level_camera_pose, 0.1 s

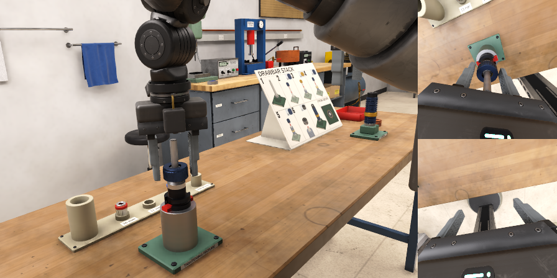R 313 82 770, 0 100 0, 67 0 74, 110. L -66 203 538, 0 100 0, 97 0 23, 53. Base. Camera 1154, -1 27 96, 100 4 0
R578520442500600500567500574110 L483551384500600500597500523053 B500500500

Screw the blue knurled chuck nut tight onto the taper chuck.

L483551384500600500590500544053
